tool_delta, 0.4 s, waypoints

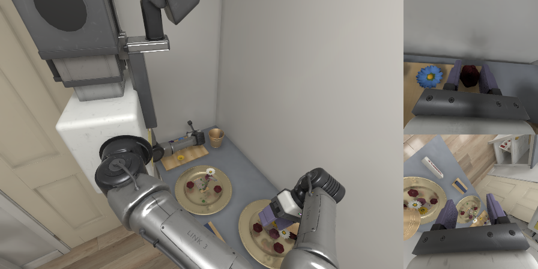R 206 566 265, -57 82 -11, -81 -58 -8, 60. L -80 919 1067, -35 47 81, 92 0 40, 37. Base. Camera 975, 0 66 75, 100 0 0

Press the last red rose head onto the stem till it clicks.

L503500498500500500499 B500500500
